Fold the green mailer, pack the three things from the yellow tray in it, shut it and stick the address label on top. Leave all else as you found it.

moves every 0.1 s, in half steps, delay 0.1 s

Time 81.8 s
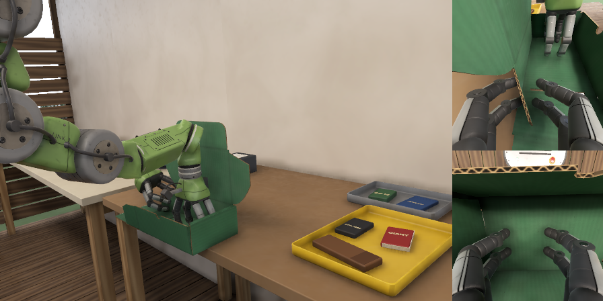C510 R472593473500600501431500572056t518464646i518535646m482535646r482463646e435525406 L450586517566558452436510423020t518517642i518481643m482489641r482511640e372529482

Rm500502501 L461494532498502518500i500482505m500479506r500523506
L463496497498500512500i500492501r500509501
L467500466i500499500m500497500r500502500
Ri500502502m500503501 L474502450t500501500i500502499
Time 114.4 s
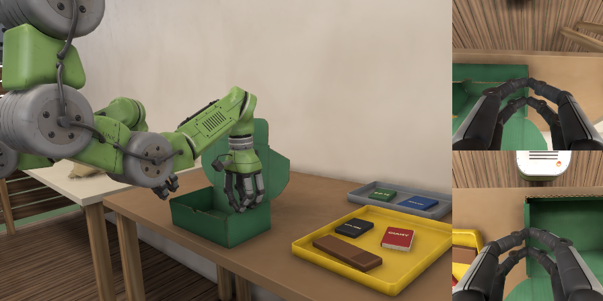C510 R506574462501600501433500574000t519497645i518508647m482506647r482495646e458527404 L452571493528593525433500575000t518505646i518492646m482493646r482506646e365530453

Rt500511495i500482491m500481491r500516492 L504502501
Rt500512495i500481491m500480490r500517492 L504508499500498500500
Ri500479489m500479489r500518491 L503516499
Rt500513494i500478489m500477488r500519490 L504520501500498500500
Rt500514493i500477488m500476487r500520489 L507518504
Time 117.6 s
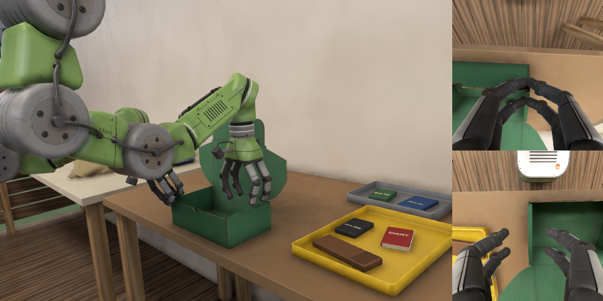C510 R507566460500600501433500575060t519462647i518538647m482538647r482461647e459523404 L455576495530591527432500573000t518506646i518493646m482492645r482505643e366532454

hold
Lm500505499
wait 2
R503504503 Lr500497502
R505506506
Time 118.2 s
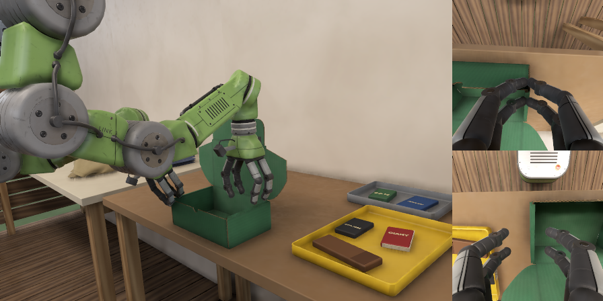C510 R508565459500600500433500574060t519462647i518538647m482538647r482462647e459522404 L455576495530591527432500573000t518506646i518493646m482492645r482505643e366532454

R506506506
hold
hold
R505502497500504500500m500501500 L500528500
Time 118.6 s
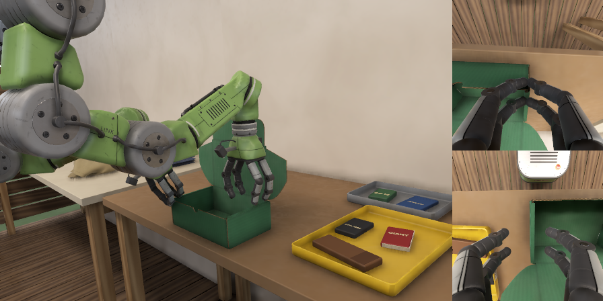C510 R508565460500600500433500574060t519462647i518538647m482538647r482462647e460522404 L455576495530591527432500573000t518506646i518493646m482492645r482505643e366532454

R516500484500528500500t500494500i500506500m500506500r500494500 L500520500t500500499i500501499m500503499r500499502
R529498469500554500500t500493500i500507500m500507500r500493500e502498488 L500504500t500509501i500493501m500495501r500508504
R533498462500568500500e505498485 L502480501t500517501i500485501m500487501r500517503
R532498458500570500500 L502454507495496503500t500517501i500484501m500485501r500519503e523494507
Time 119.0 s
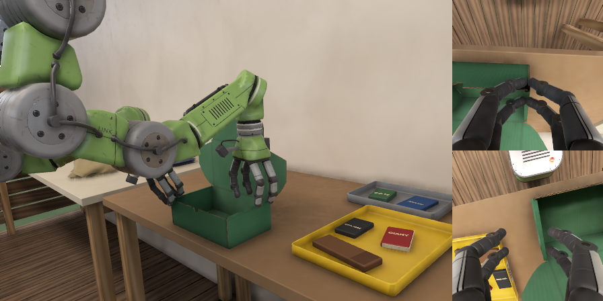C510 R512565455500600500455500589071t519456647i518543647m482543647r482457647e460522403 L455576495528592526432500574005t518511646i518489646m482489646r482507645e366532454

R530496457500570500500 L490438531485480500500m500489500
R526498456500570500500 L473442559475464500500t500504500m500495500
R526502456500570500500 L462454580465448499500r500502500
R530510457498568499500 L456470593459440497500t500499500i500501500
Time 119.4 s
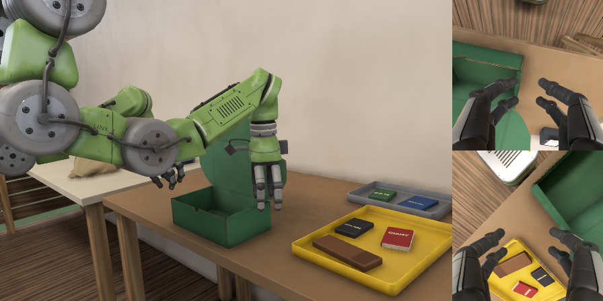C510 R519565447500600501505499600073t519455647i518544647m482544647r482455647e461521399 L452564504524595519420509560033t518525647i518476647m482477646r482523647e372529455

R530520459498568499500 L455478597459436497500i500501500
R530526459500570500500 L455480597458436499500
R530532457500570500500 L453480596458436499500t500499500
R530534457501568498500 L452480594461438498500
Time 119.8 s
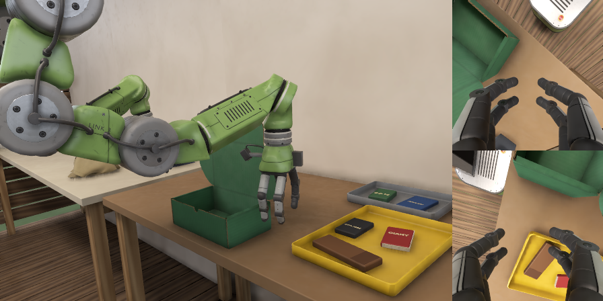C510 R526569438499600500554500584073t519455647i518544647m482545647r482455647e462520397 L443560524522598498403522513031t518524647i518476647m482477646r482523647e382521465

R528536458499568497500 L452480594461438498500
R525536460498564499500 L453480588463440499500
R516522476500542500500 L470488556477462499500
R505508491 L488498517492486499500
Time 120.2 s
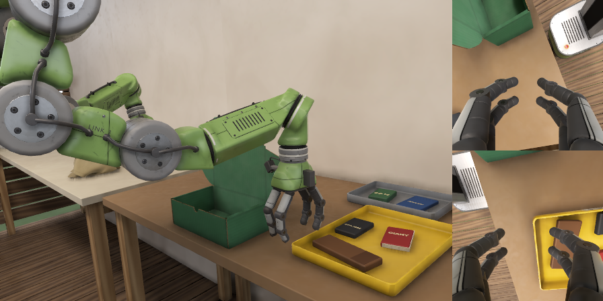C510 R532577430499600500586501551073t519455647i518544647m482545647r482455647e463521394 L434555542528594481409520465030t518523647i518477647m482477646r482523647e387510482

R499500496
hold
L499498496
hold
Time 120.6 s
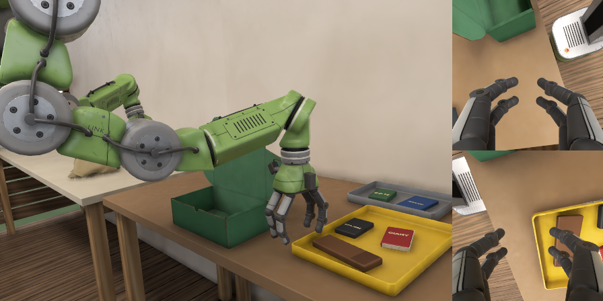C510 R532577429500600500588500548073t519455647i518544647m482545647r482455647e463521394 L433555543529594481409520462030t518523647i518477647m482477646r482523647e387509485

R498500499
R495498496
hold
hold
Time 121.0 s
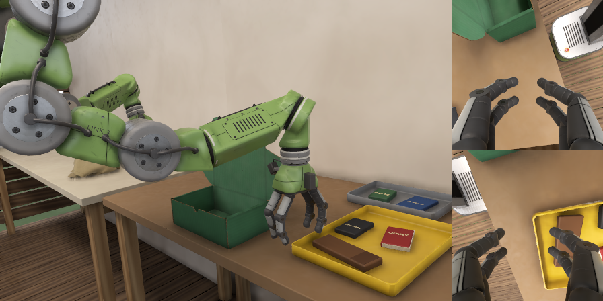C510 R531577429500600500587500549073t519455647i518544647m482545647r482455647e463521394 L434555543528594481409520463030t518523647i518477647m482477646r482523647e387509485

hold
hold
B501499500
B508494501
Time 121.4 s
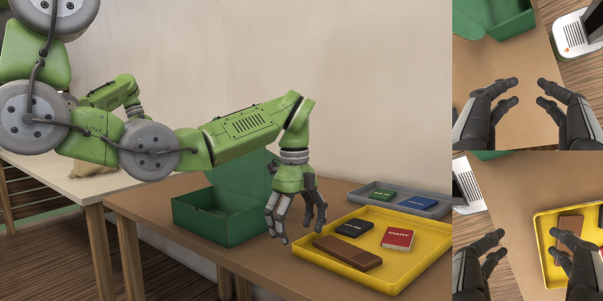C510 R531577429500600500587500549073t519455647i518544647m482545647r482455647e463521394 L434555543528594481409520463030t518523647i518477647m482477646r482523647e387509484

B520485503
R504502499500500500500 B532476505
B540471505
B541470505
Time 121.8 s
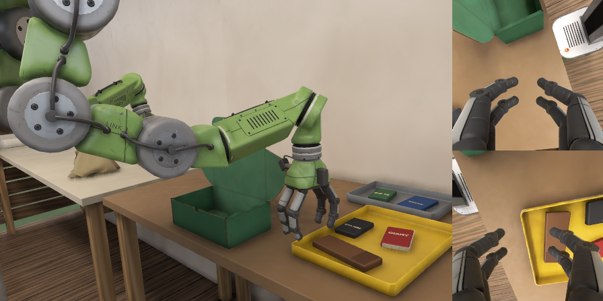C510 R542576431501600500587499549073t519455647i518544647m482545647r482455647e472521395 L442555544529594481410520462030t518523647i518477647m482477646r482523647e395509485

B536473505
B525481504
B511492501
hold
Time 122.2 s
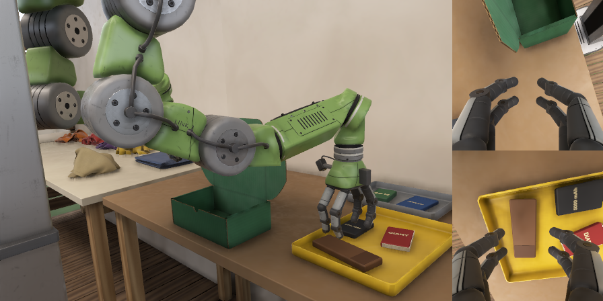C510 R561578434499600500586501550073t519455647i518544647m482545647r482455647e491521397 L461556546528594481410519461030t518523647i518477647m482477646r482523647e413509486

hold
hold
hold
hold
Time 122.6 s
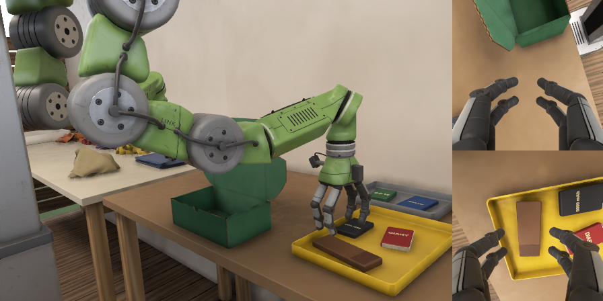C510 R557576434500600500586500550073t519455647i518544647m482545647r482455647e491521397 L457555546529594481410520461030t518523647i518477647m482477646r482523647e413509486

hold
hold
hold
hold
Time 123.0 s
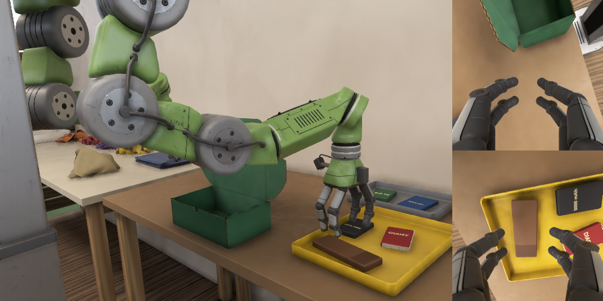C510 R560577434500600500586500550073t519455647i518544647m482545647r482455647e491521397 L459556546529594481410519461030t518523647i518477647m482477646r482523647e413509486

hold
R500538494
R502574488
R500578487
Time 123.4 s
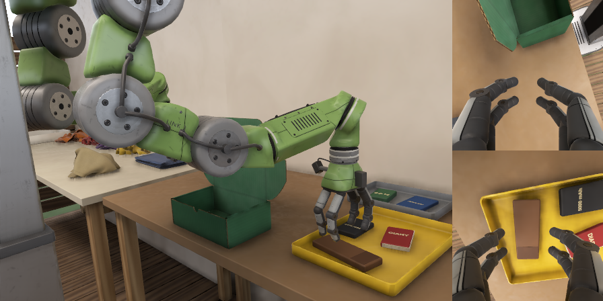C510 R559582433500600500586500550073t519455647i518544647m482545647r482455647e491522397 L459555546529594481410520461030t518523647i518477647m482477646r482523647e413509486

R498558493
R497530497
hold
hold
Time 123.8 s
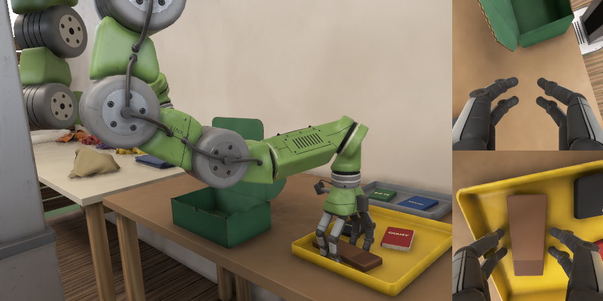C510 R559592432500600500586500550073t519455647i518544647m482545647r482455647e491526397 L459555546529594481410520461030t518523647i518477647m482477646r482523647e413509486

hold
Rt500503500i500498500m500498500r500503500
Rt500508500i500492500m500492500r500508500
Rt500512500i500488500m500488500r500512500
Rt500512500i500488500m500488500r500512500
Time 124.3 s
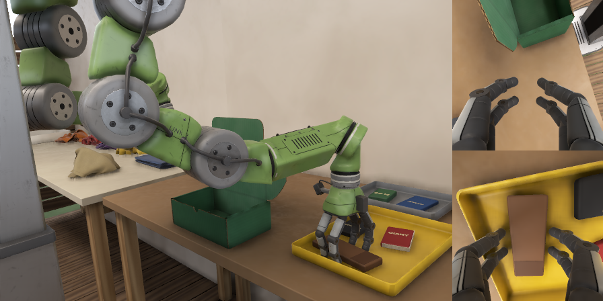C510 R559592432500600500586500550068t519458647i518542647m482543647r482458647e490526396 L459556546529594481410520461030t518523647i518477647m482477646r482523647e413509486

Rt500503499i500495499m500495499r500505499
Rt500512497i500481496m500482496r500518496
Rt500524492i500465488m500465488r500534488
Rt500531489i500457482m500457482r500543482
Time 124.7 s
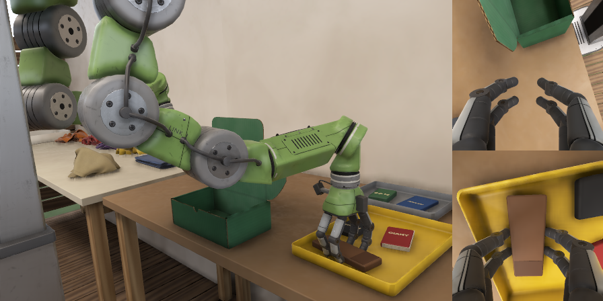C510 R559592432500600500586500550052t519466646i518534647m482534646r482466646e490527396 L459555546529594481410520461030t518523647i518477647m482477646r482523647e413509486

Rm500460483r500541483
Rt500526491i500464485m500464485r500537485
Rt500520494i500471490m500471490r500530489
Rt500515496i500477493m500478493r500524492
Rt500511497i500482495m500482495r500519495
R498492499t500507498i500487497m500487497r500513497
